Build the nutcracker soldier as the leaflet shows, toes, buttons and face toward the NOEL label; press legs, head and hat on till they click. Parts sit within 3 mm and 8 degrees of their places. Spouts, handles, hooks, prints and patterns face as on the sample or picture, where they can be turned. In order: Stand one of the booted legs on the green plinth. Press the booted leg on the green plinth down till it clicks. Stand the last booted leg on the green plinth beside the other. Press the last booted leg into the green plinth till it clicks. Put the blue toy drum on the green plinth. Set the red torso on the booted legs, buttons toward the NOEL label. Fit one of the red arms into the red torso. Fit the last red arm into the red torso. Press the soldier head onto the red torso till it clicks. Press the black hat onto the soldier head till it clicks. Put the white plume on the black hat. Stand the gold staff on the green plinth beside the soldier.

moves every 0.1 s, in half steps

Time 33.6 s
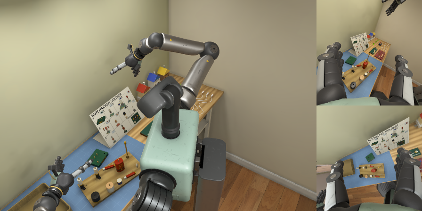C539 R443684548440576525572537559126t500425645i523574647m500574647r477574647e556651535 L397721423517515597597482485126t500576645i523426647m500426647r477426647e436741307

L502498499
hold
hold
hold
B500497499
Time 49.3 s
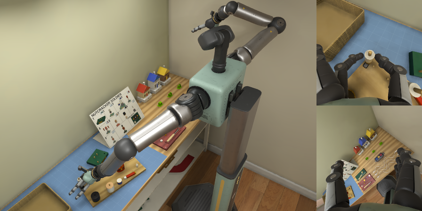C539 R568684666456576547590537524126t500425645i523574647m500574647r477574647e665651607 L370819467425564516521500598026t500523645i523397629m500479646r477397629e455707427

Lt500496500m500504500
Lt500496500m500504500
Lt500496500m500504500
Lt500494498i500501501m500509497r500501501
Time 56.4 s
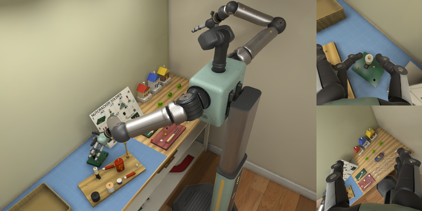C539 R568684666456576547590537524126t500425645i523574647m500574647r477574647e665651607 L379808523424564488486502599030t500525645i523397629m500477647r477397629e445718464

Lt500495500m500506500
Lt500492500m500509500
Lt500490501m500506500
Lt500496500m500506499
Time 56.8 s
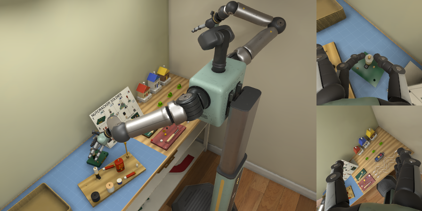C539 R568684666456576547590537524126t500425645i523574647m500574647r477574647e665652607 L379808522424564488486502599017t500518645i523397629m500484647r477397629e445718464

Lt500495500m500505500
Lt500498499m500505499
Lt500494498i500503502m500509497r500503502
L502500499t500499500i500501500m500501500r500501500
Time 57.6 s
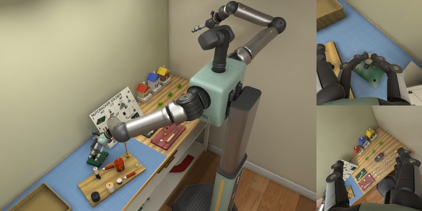C539 R568684666456576547590537524126t500425645i523574647m500574647r477574647e665651607 L379810522424564488486502599004t500513644i523402632m500491645r477402632e445719465

L501518497i500505504m500504498r500505504
L503520497t500496499i500506504m500506498r500506504
L503520497i500507504m500507498r500507504
Lt500494498i500507504m500508498r500507504
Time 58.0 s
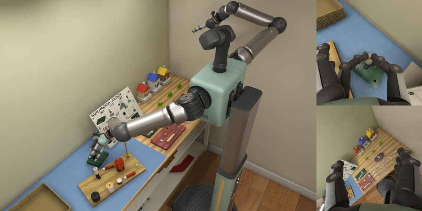C539 R569684666456576547590537524126t500425645i523574647m500574647r477574647e665651607 L379811522423563487485502599004t500513644i523409637m500491644r477408637e446720466

Li500506504m500510497r500506504
hold
Li500504503r500504503
L503512497i500506503r500506503
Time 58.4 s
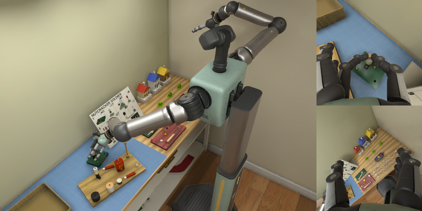C539 R568684666456576547590537524126t500425645i523574647m500574647r477574647e665651607 L379811522423563487485502599003t500512644i523414641m500491644r477414641e446720466

L503506497t500495498i500504502m500507498r500504502
L502502499t500498499i500499500m500502499r500499500
L502496499t500501500i500496498m500499500r500496498
L502482499
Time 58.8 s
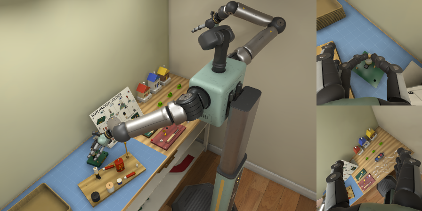C539 R568684666456576547590537524126t500425645i523574647m500574647r477574647e665651607 L379811523424564488486502599005t500513644i523415642m500490645r477415642e445719465

L501468497t500502500
L501464497m500499499
L503470497t500504500i500494497m500496500r500494497
L502482499t500504501i500490493m500495502r500490493
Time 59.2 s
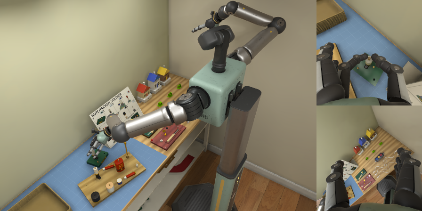C539 R568684666456576547590537524126t500425645i523574647m500574647r477574647e666652607 L379805522424564488486502599007t500514644i523414641m500490644r477414641e445717462

Lt500504501i500488492m500495502r500488492
Li500490492m500496502r500490492
L501500497i500493495r500493495
hold
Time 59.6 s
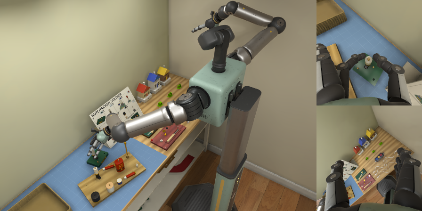C539 R568684666456576547590537524126t500425645i523574647m500574647r477574647e665651607 L379804523424564488486502599017t500518645i523401632m500484647r477401632e445717463

Lt500501500i500496496m500499500r500496496
L503500497
hold
Li500497498r500497498
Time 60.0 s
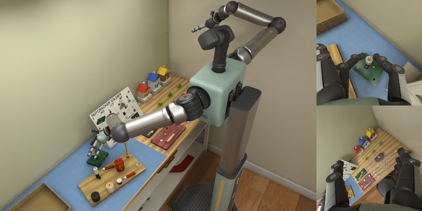C539 R568684666456576547590537524126t500425645i523574647m500574647r477574647e665652607 L379804522424564488486502599018t500519645i523400632m500483647r477400632e445717462

hold
Li500497497r500497497
hold
L505496491t500504500i500499499m500496500r500499499
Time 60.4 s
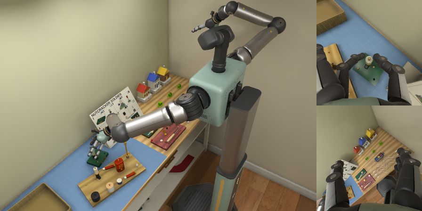C539 R568684666456576547590537524126t500425645i523574647m500574647r477574647e665651607 L379804522424564488486502599018t500519645i523398629m500483647r477398629e445717462

L509492479t500507500m500493500
L513486462500498500500t500507500m500493500
L518482445
L523482430503496501500
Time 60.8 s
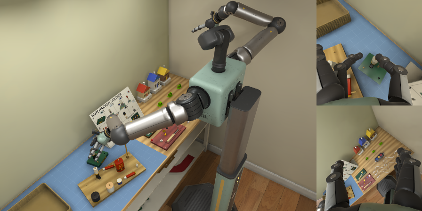C539 R568684666456576547590537524126t500425645i523574647m500574647r477574647e665652607 L381802515424564487485502599031t500525645i523397629m500476647r477397629e445715455

L526488418
L528500415500496500500
L528516415500494500500
L525526425
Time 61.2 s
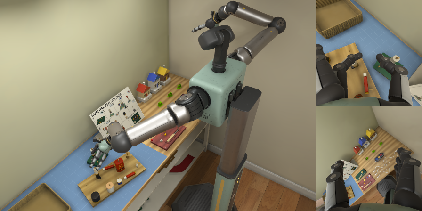C539 R568684666456576547590537524126t500425645i523574647m500574647r477574647e665651607 L386801500424564485482501598033t500526645i523397629m500475647r477397629e449711440

L520528438502498499500
L517524452502498499500
L512516467
L508508482
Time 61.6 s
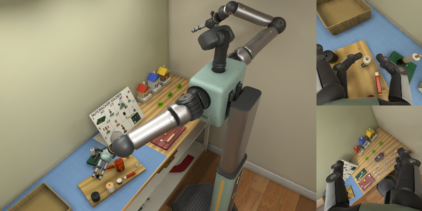C539 R568684666456576547590537524126t500425645i523574647m500574647r477574647e665651607 L390807486425564484480500598033t500526645i523397629m500475647r477397629e452709434

L503502492
hold
hold
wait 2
L503498501
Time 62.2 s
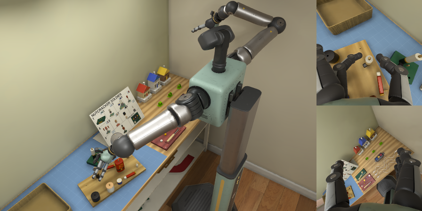C539 R568684666456576547590537524126t500425645i523574647m500574647r477574647e665651607 L391808486425564484480500598033t500526645i523397629m500475647r477397629e452709433

L501498502
hold
hold
hold
L502512499501498502500
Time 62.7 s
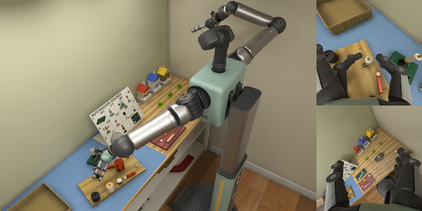C539 R568684666456576547590537524126t500425645i523574647m500574647r477574647e665651607 L391808486425564484480500598033t500526645i523397629m500475647r477397629e452709433

L502528499
L502536499
L502536499
L502532499
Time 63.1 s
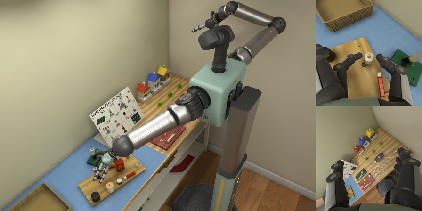C539 R568684666456576547590537524126t500425645i523574647m500574647r477574647e665651607 L391815486425564484479500598033t500526645i523397629m500475647r477397629e451712437

L501524497
L502512499
hold
hold
